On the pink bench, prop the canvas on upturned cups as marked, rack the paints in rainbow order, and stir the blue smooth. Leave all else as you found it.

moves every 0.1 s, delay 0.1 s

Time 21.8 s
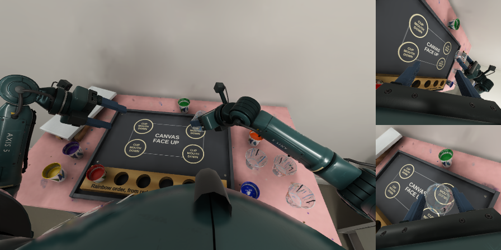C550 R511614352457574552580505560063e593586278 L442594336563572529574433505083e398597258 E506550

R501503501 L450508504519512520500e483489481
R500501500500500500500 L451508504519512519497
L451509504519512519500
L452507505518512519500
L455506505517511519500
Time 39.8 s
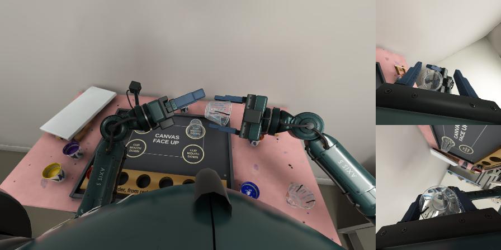C550 R515580331408511539476561425069e606595249 L507568333590486541518425436075e440614248 E506550

R495495501498502505500
hold
hold
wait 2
L506504497500501500497
L513508494
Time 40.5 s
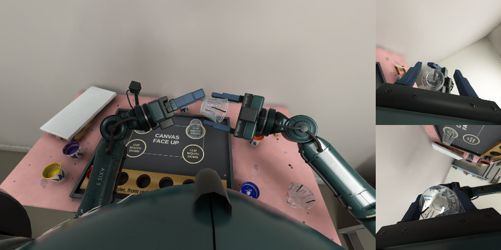C550 R514578331409508540472558424069e604596249 L507568333590487541518425436075e440614248 E506550

L519511492500501500497
L523512491
L521510494500500500497
L516507497
L509504499500500500497
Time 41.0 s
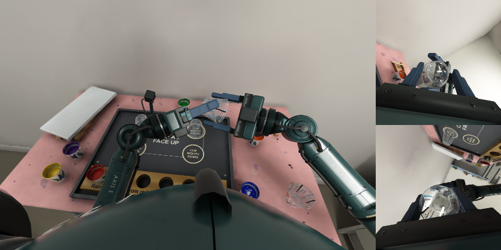C550 R514578331409508540472558424069e605595249 L518574330591486540517425436067e445614244 E506550

L504501498
R498500501 L502500498499501500497
L502500498
hold
hold
R498500501501500500503
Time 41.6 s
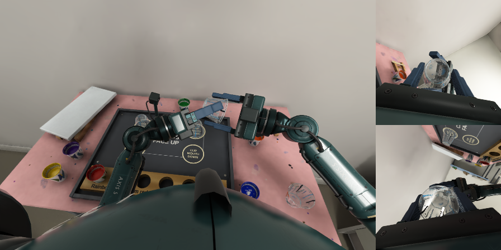C550 R514578331409508540472558424069e605595249 L519575330591487540518425436063e445614244 E506550

hold
hold
hold
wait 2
R500500500500500500520
hold
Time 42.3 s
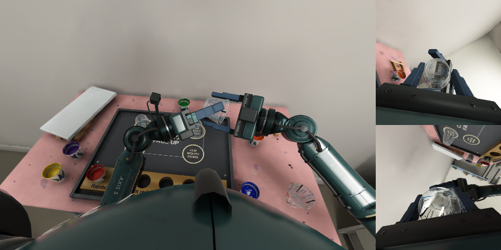C550 R514578331409508540472559424072e604596249 L519574329591487540517425436063e446614244 E506550

hold
hold
hold
hold
R502500500 L499499500
R505501499 L496499500
